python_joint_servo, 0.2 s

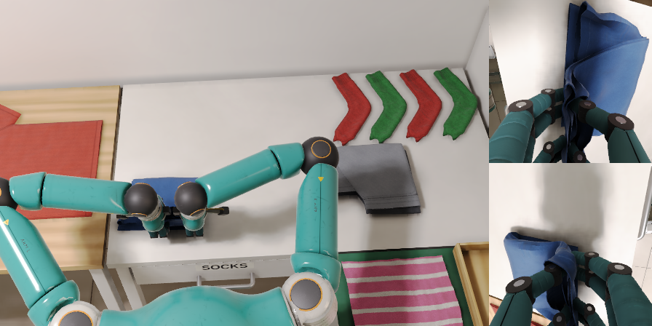R joints 130 48 -74 127 83 -94 -67, 429 -13 55, 35 2 -94, -94 8 -34, 0, tips 0 -7 143, 12 6 144, -12 7 145. L joints 139 64 -86 134 -94 78 97, 439 70 54, 33 -8 -94, 94 -8 34, 0, tips 0 6 143, 12 -8 145, -12 -8 145. Torso joints 266. Base. Camera -390 -62 1377, 59 -6 -80, -13 -99 -2
right.servo_j([2.276, 0.832, -1.283, 2.225, 1.449, -1.643, -1.169])
right.gripper.move(0.000)
right.move_thumb(0.000, -0.007, 0.143)
right.move_index(0.012, 0.006, 0.144)
right.move_middle(-0.012, 0.007, 0.145)
left.servo_j([2.421, 1.121, -1.500, 2.346, -1.648, 1.362, 1.688])
left.gripper.move(0.000)
left.move_thumb(0.000, 0.006, 0.143)
left.move_index(0.012, -0.008, 0.145)
left.move_middle(-0.012, -0.008, 0.145)
torso.move(0.266)
base.move(0.000, 0.000, 0.000)

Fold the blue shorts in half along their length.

right.servo_j([2.259, 0.824, -1.302, 2.253, 1.404, -1.639, -1.136])
right.move_thumb(0.000, 0.009, 0.133)
right.move_index(0.012, -0.006, 0.138)
right.move_middle(-0.012, -0.006, 0.138)
left.servo_j([2.399, 1.120, -1.511, 2.384, -1.708, 1.353, 1.724])
left.move_thumb(0.000, -0.011, 0.133)
left.move_index(0.012, 0.006, 0.139)
left.move_middle(-0.012, 0.007, 0.138)
